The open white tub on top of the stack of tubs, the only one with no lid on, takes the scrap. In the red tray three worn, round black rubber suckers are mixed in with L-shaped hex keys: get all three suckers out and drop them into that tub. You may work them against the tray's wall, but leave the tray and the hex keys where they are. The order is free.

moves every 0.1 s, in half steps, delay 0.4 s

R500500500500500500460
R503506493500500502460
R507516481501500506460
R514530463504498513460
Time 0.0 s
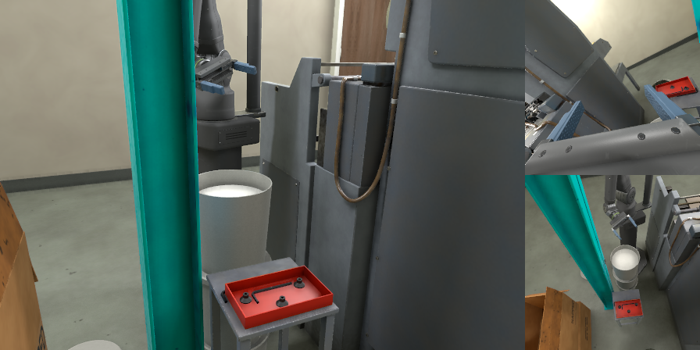C519 R485521504574512434435538434110

R519542448506498519460
R525552435506498523460
R529562424507496525476
R532568419507496527500
R532568417507496525500
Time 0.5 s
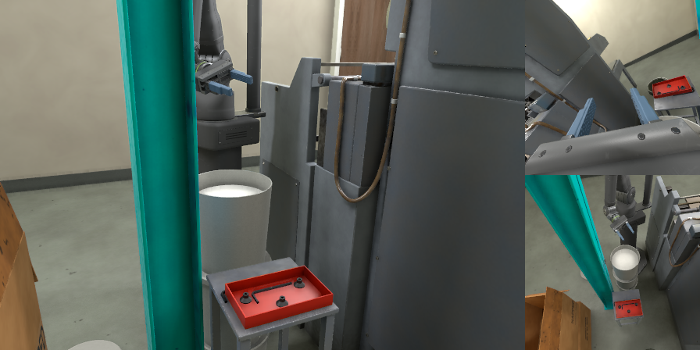C519 R488526497573520435432533434043

R532568417509496525500
R530570417509496525500
R530570419507496525500
R530570419506494523500
R530572421508494523500
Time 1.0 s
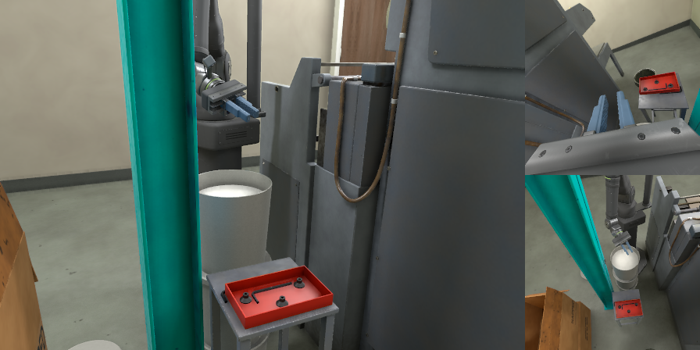C519 R496543476569540439429522433019

R529572424508494521500
R529574424506494521500
R527574426506496519500
R530576428505496517500
R528578430505494517500
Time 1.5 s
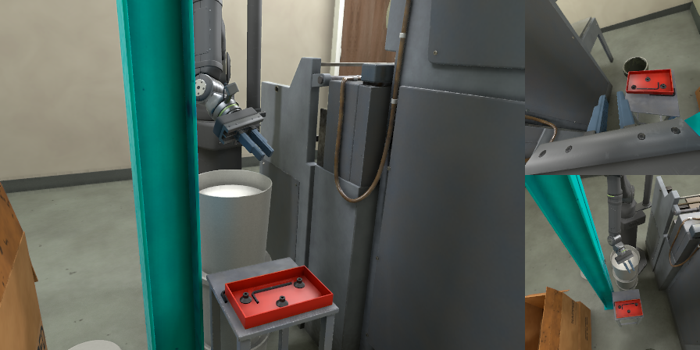C519 R505562455562557446429511430019

R528582432505494515500
R527584434506496513500
R528588442506496511500
R527590446504496511500
R523586457501498508500
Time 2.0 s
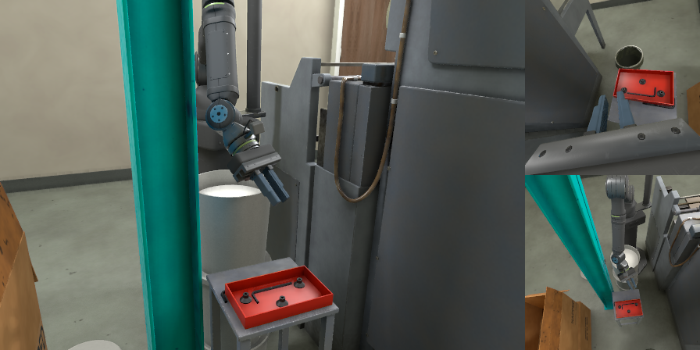C519 R513583436555569452432503427019

R519572470501498504500
R511554482500500502500
R506532491
R503516495
hold
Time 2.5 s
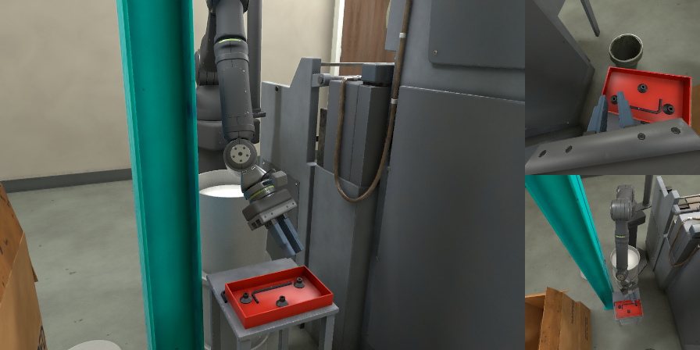C519 R520605424550575456434501425019

hold
hold
hold
R503508506
R505518507
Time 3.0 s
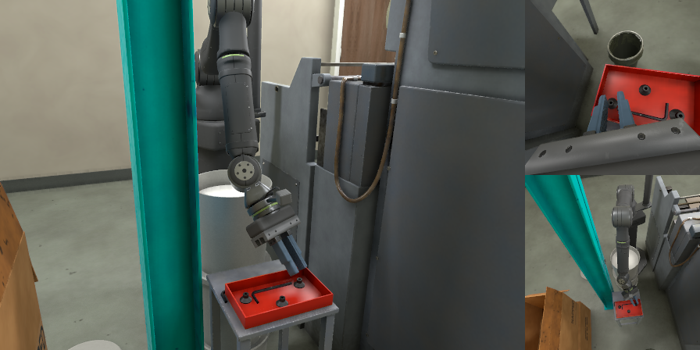C519 R521610422550575456434500425019

R507526507
R507524505
R507518503
R504510499500500500491
R502504498
R502504498
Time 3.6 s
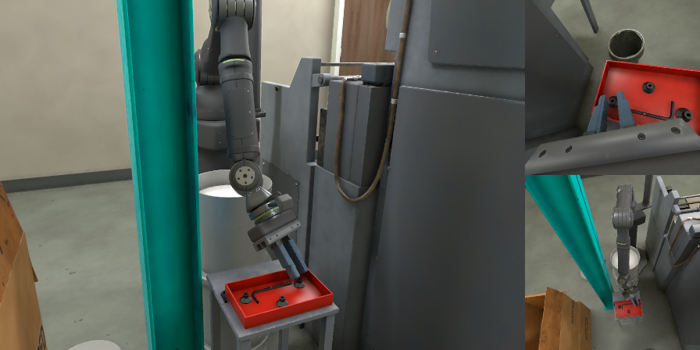C519 R522614424550575456434500425019

hold
hold
hold
R500500500500500502496
hold
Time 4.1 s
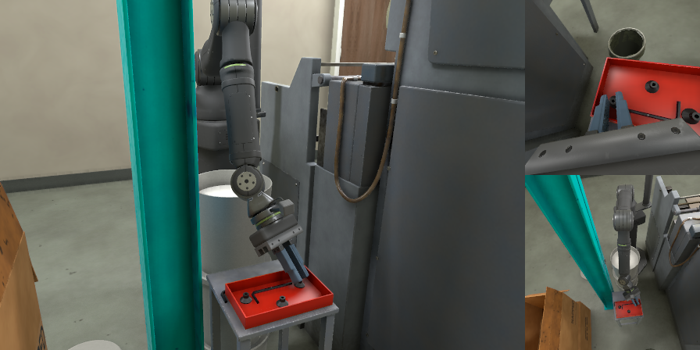C519 R523616423550575456434500425013

R500500500
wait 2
R498488500
R498472502
R499450504
R496436511500498500500
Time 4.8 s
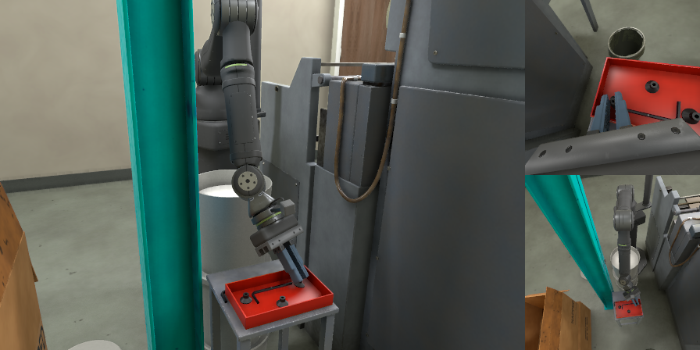C519 R523616423549575456434500425011

R488420525
R481416540502498502500
R472422560
R465438574503498504500
R460452584503498504500
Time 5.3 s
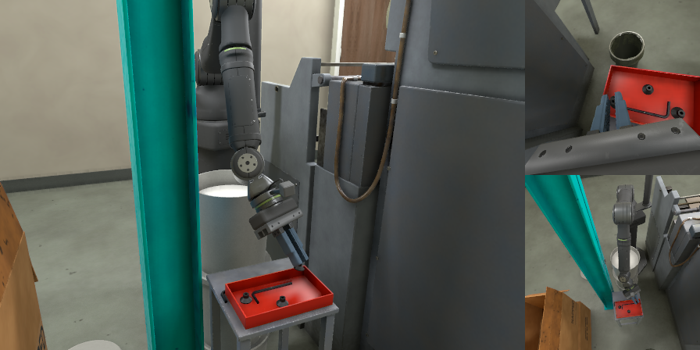C519 R521602426550575456434500425011

R459460589502496502500
R456466591504496501500
R456468591
R458472591
R456474595502498502500
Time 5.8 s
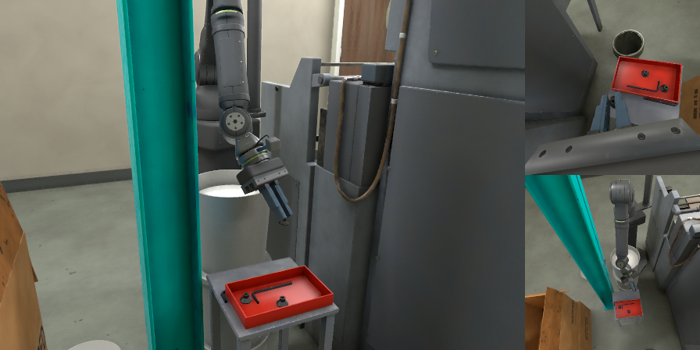C519 R512586445549577459436499423011

R456480593
R456488593502498502500
R454500596
R456514593502498502500
R459536589
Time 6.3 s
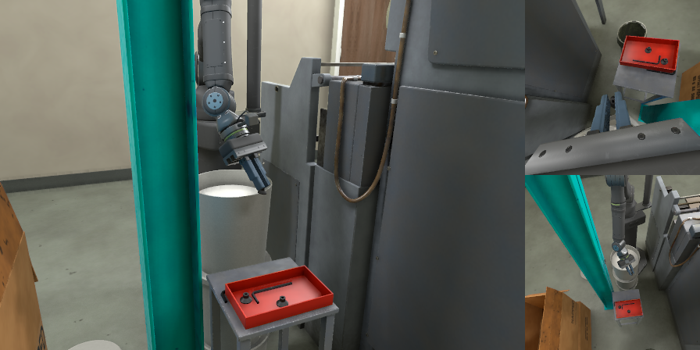C519 R499578472548578461437500422011

R465554577500500502500
R472562558500500502500
R482560538
R491546520
R496530509
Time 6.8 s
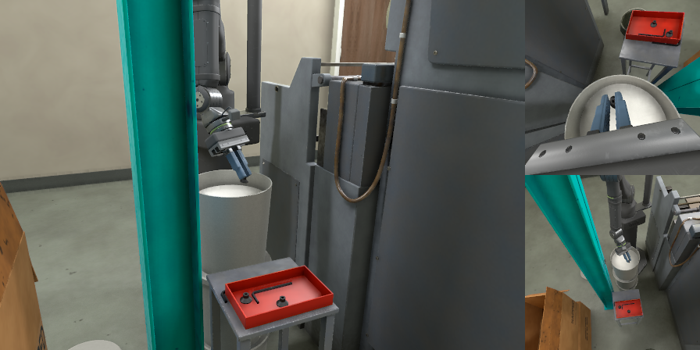C519 R489584492548579462438500422011

R496514503
hold
hold
hold
R502500500500500500515
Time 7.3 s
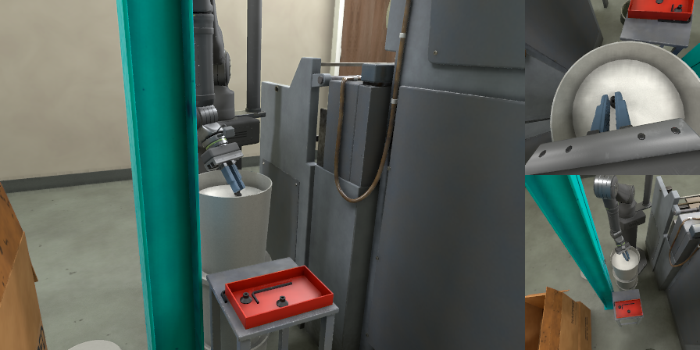C519 R486595498548579462438500422011

hold
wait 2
R500492498502502500500
R501480494506506499500
R503462485510510500500
R507444470512514500500
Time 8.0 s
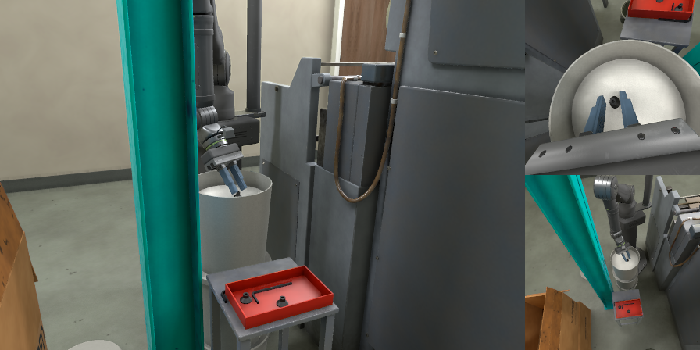C519 R486595498548579462438500422026

R513436451513520502500
R522442429511524506500
R527458414512528510500
R527478404510532510500
R528496399506536511500
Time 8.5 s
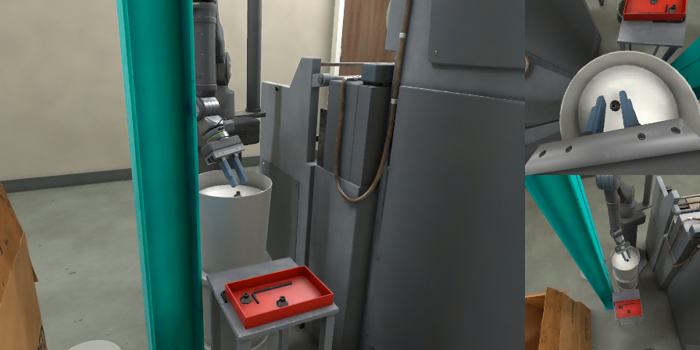C519 R487586493545582464431506428026

R527510404504536509500
R530518405500536510500
R528522406496538509500
R528524409493538507500
R528524408489536504500
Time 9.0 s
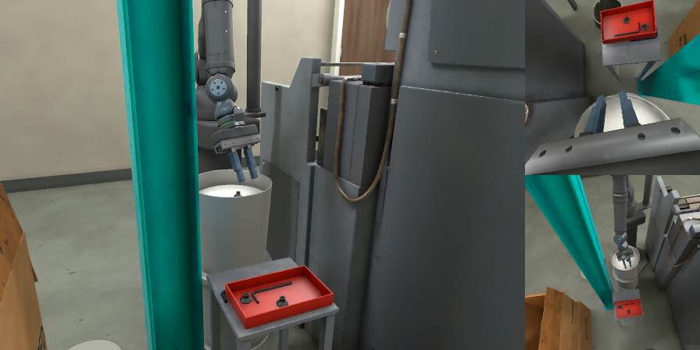C519 R494579470527588461414504449026

R528524408484532501500
R530526399482532499500
R530528399481530497500
R532536397479526496500
R529546403481522495500
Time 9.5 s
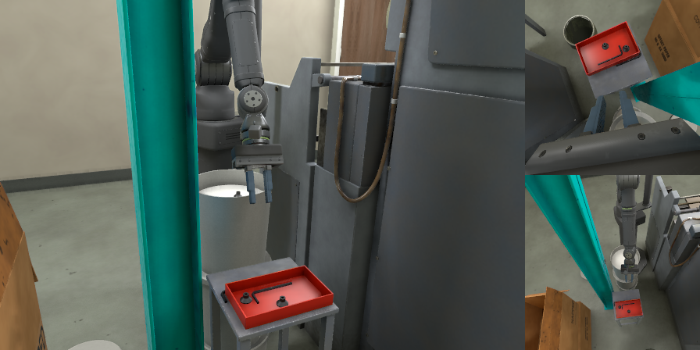C519 R502585446507587451402496479026

R525560412485518495500
R518568432489512496500
R511570449493508497500
R503556471
R499538486
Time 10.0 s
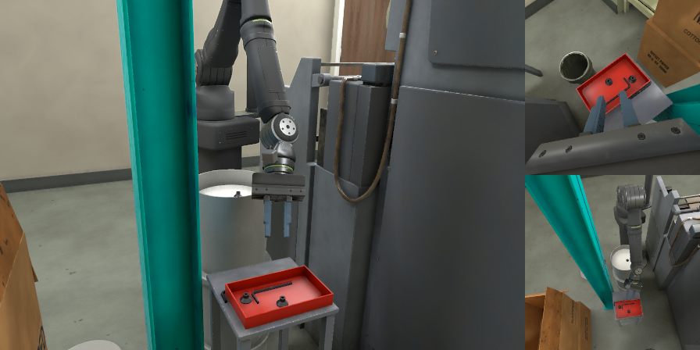C519 R510595420496578437400498504026

R499520496
R500508498
hold
hold
hold
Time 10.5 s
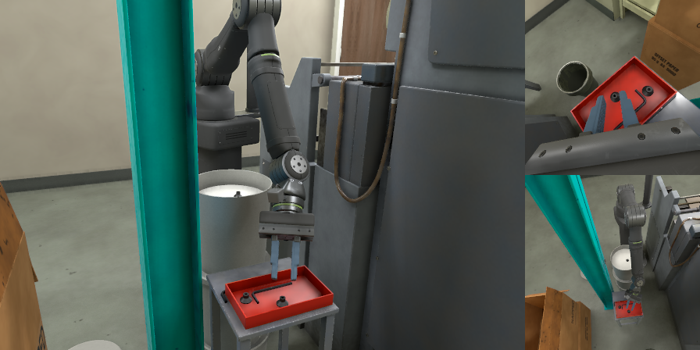C519 R512609411494575434400500509026

hold
R499510496
R496520491
R495530485
R495528485
R498520490
R499510494498502500483
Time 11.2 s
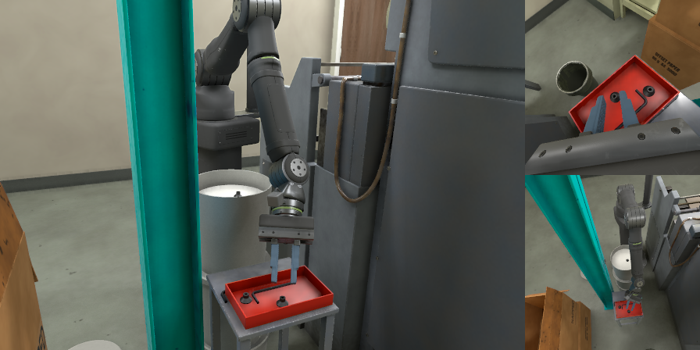C519 R512611410494575434400500508026

R499504496
R500504498500500500500
hold
hold
hold
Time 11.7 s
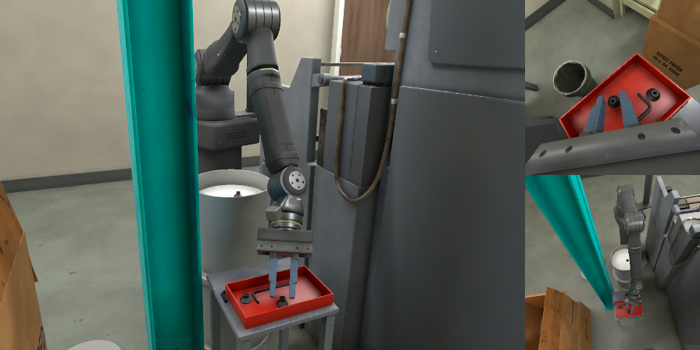C519 R511616407494575434400500509026

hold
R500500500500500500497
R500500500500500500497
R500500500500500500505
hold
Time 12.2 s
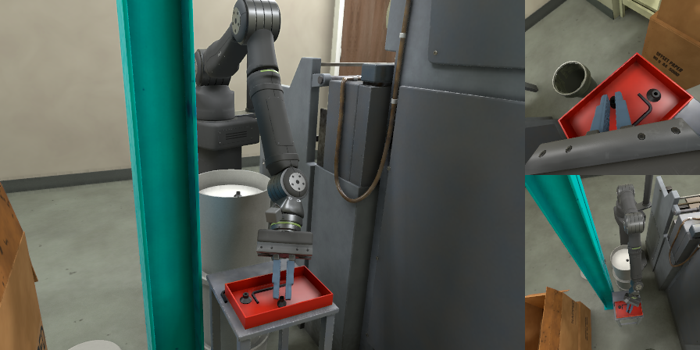C519 R511616407494575434400500509012

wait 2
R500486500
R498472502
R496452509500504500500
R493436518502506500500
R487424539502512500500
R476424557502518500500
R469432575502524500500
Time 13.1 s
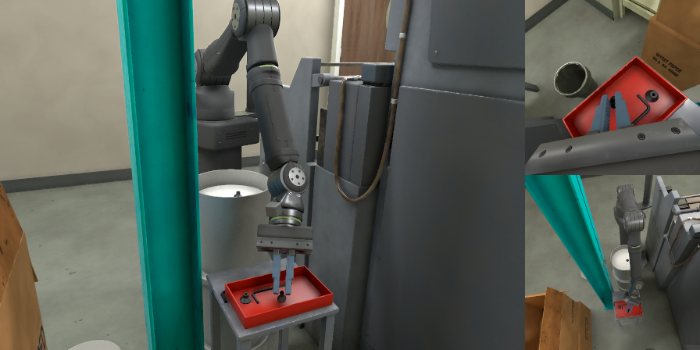C519 R511611408493575434400500510012

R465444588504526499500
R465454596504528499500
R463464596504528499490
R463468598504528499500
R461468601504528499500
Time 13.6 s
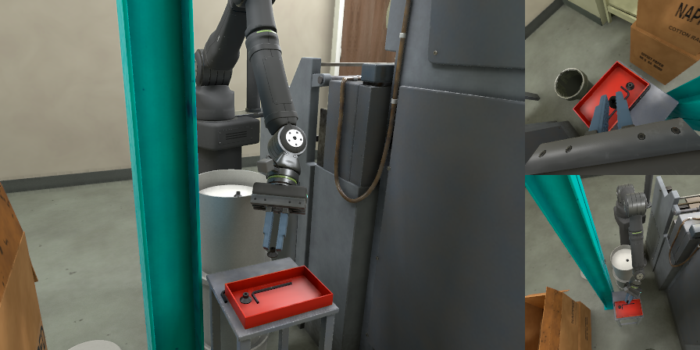C519 R504592423483576437403501526015

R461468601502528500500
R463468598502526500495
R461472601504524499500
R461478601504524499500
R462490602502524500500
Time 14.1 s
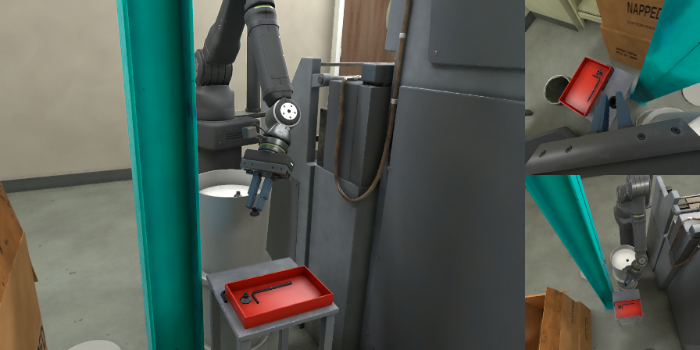C519 R494583449470578445413501549011

R462504604502522500500
R464530594502520500500
R469552585502518500500
R477564561502512500500
R485562539502508500500
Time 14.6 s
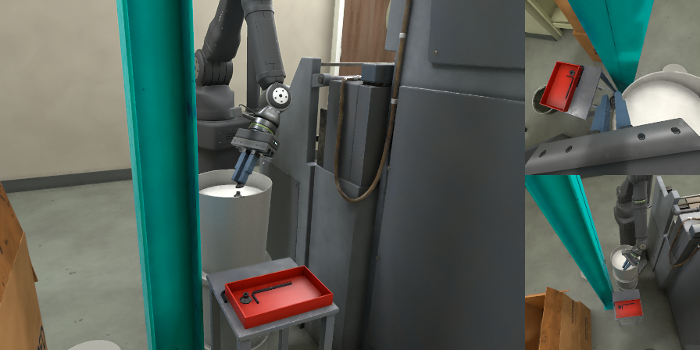C519 R484579475460579453424501566012

R492548522
R496532511
R499516504
hold
hold
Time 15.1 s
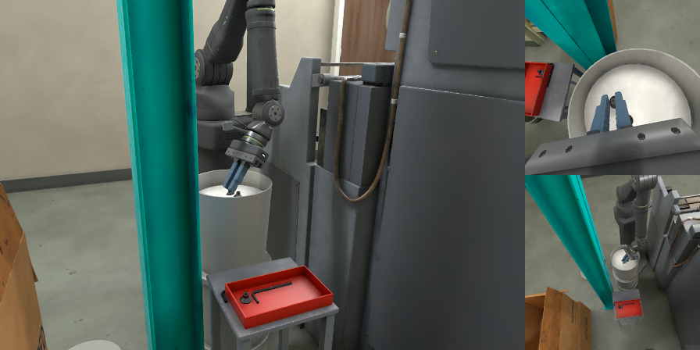C519 R478592489456579458431500573012

hold
R500500500500500500514
hold
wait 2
R500492498
R501478494
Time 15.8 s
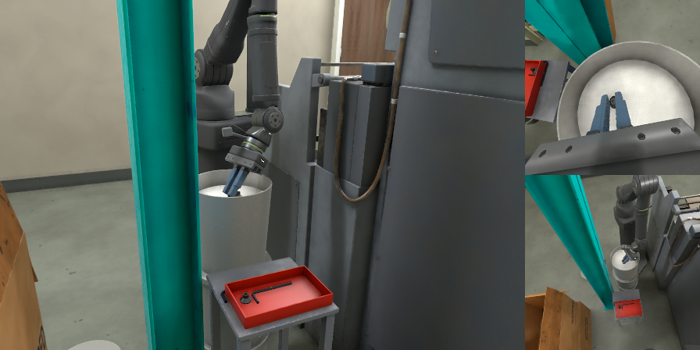C519 R478594490456579458431500573013

R503458485
R505442473
R509436452500502500500
R514442430
R518458409498502502500
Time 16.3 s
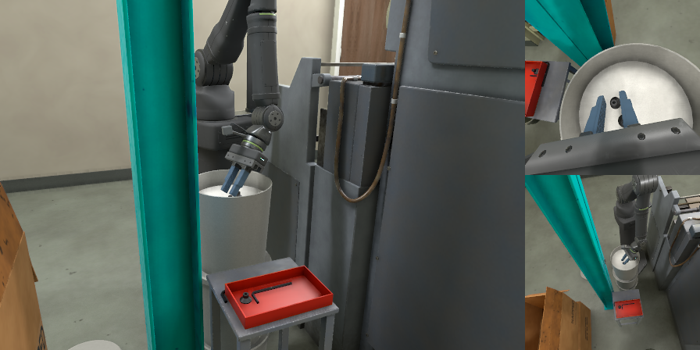C519 R478591489456580458431500573026

R520482399
R522506396498500502500
R522520398496500503500
R524530398
R524532398
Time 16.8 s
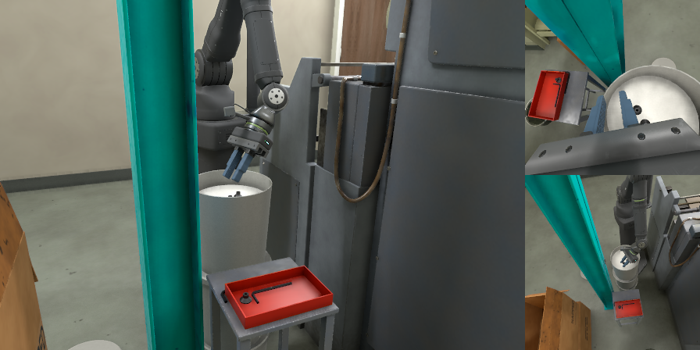C519 R482578472455579459432500574026

R525530402496502503500
R527532402
R527534404
R525538402496500501500
R520548409496500503500
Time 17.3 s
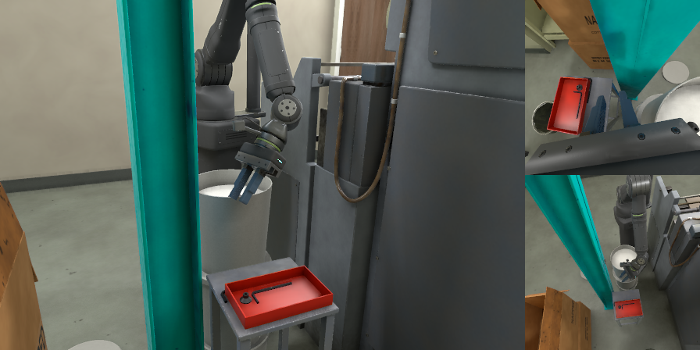C519 R488584445453578458433500574026

R513564416496500503500
R506572434
R500568457498500500500
R496554478
R494536489
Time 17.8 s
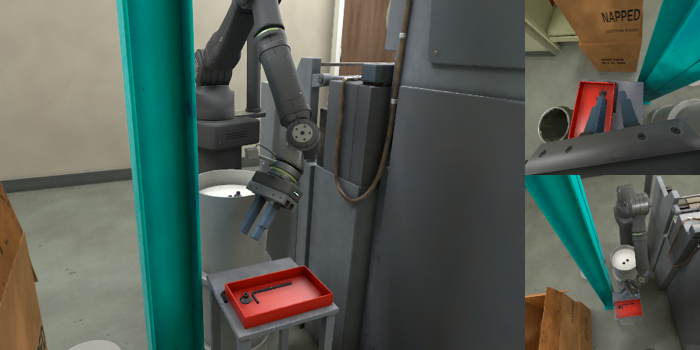C519 R495595421451576457434500575026

R497518496
R500506500
R500502500
hold
hold
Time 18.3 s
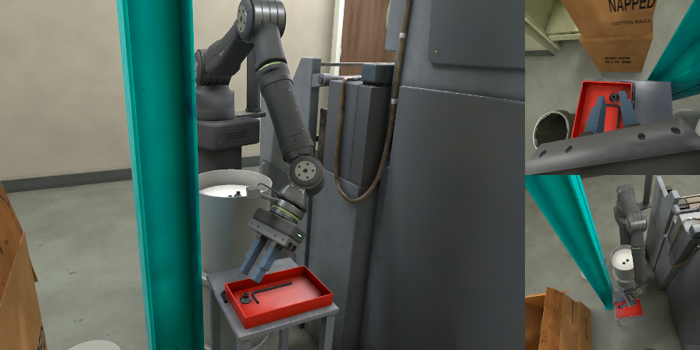C519 R495608412451575457434500575026

hold
R495510497
R491522494
R488530492
R490528492
R493522495
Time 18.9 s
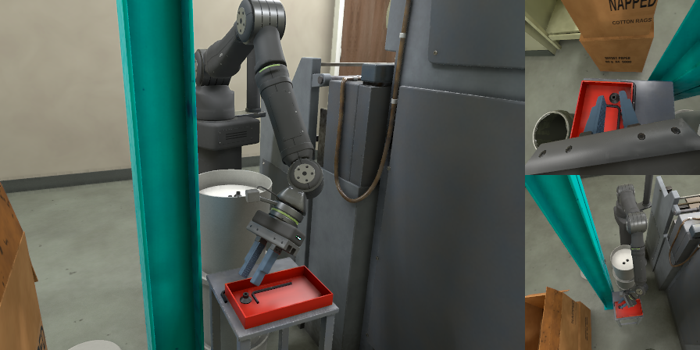C519 R494609412451575456434500575026

R497510496500500500483
R500506498
R498504498
hold
hold
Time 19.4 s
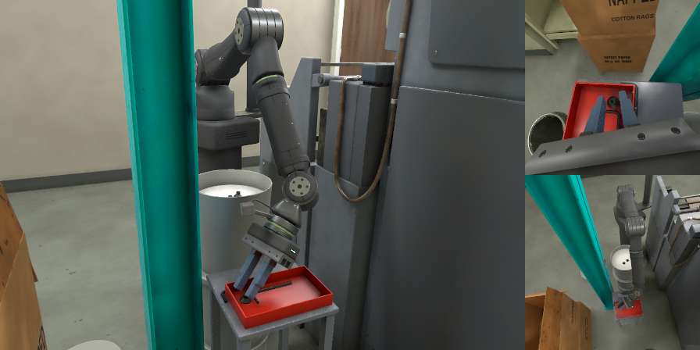C519 R492615410451575456434500575026

hold
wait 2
R500488500
R500472502
R499452508
R497436517
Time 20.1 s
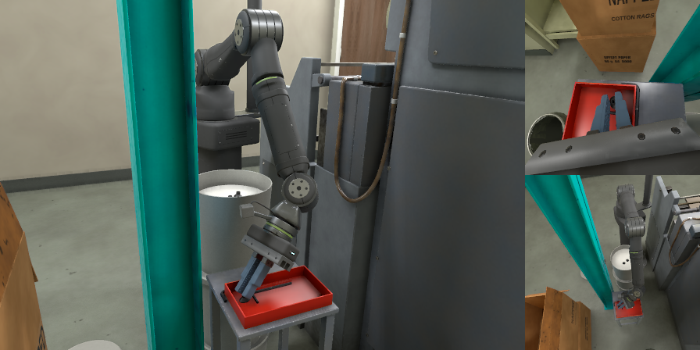C519 R492616410451575457434500575012

R490424536502500498500
R486422555504502497500
R483430572504502497500
R480444583504502497500
R478454591504502497500
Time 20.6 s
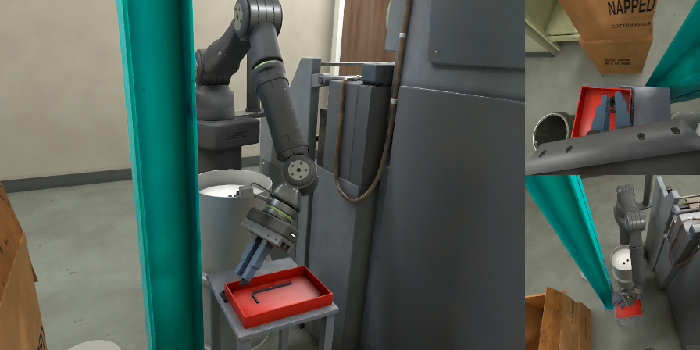C519 R491603414451576457434500575012

R477462596504502497500
R475466598504502497500
R475466598504504497500
R477466598504502497500
R477470598504502497500
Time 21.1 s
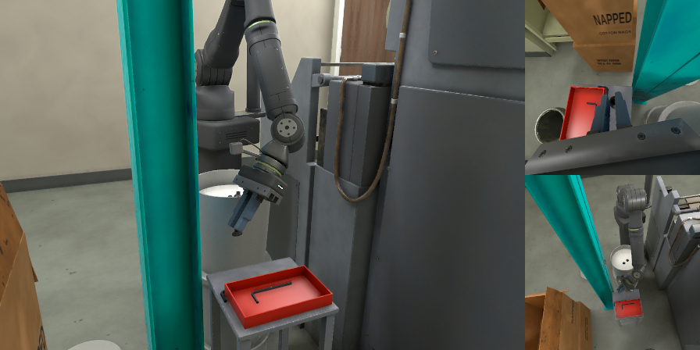C519 R485588436453578459435500576012

R475474600504502497500
R475478600504502497500
R476490602504502497500
R477506598504502497500
R476530594
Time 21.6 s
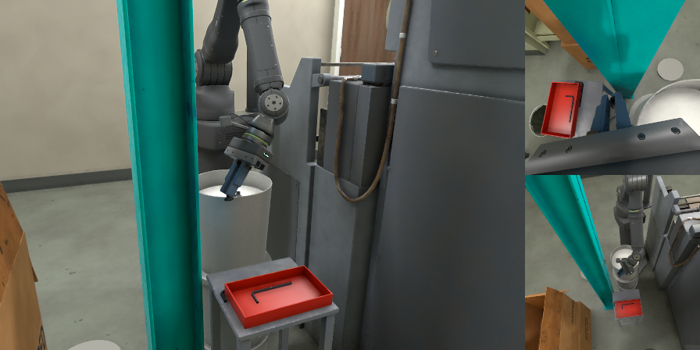C519 R479580461454580462436500577012

R479552583502502498500
R486564559
R491562538
R495548519502500500500
R498530511
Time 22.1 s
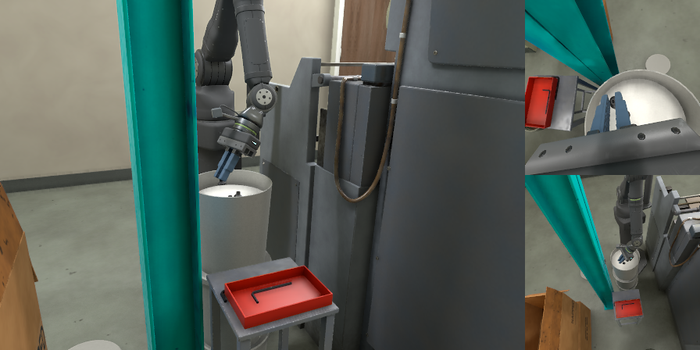C519 R472584486456582464437500577012

R499514504
hold
hold
hold
R500500500500500500515
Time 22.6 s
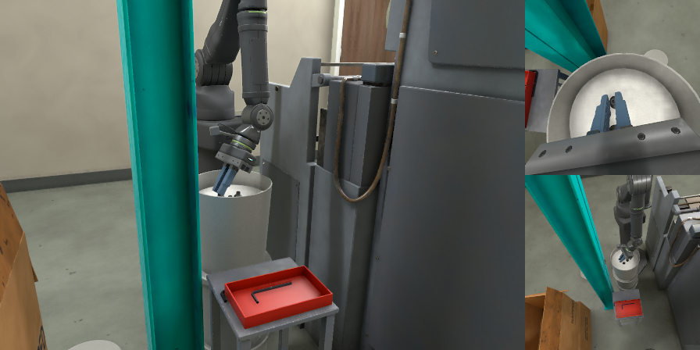C519 R471595492456582464437500578012

hold
hold
hold
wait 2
R500494500500500500540
R500482502500500500540
